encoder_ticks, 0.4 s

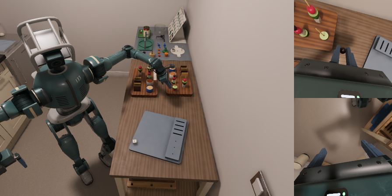R joints 145 87 -122 115 103 -109 29, 333 -417 233, 0 0 -100, 0 100 0, 110. L joints 107 106 -101 110 -114 76 47, 366 599 147, 38 33 -86, 66 -75 0, 19. Torso joints 390. Base. Camera 976 -233 1011, -51 50 -70, 70 72 0
3696,3036,660,3354,3215,802,2381,110,3269,3252,898,3299,746,2912,2586,19,390,0,0,2048

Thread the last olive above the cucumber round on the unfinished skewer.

3695,3036,659,3354,3213,804,2381,110,3295,3321,941,3219,775,2927,2438,17,391,0,0,2048
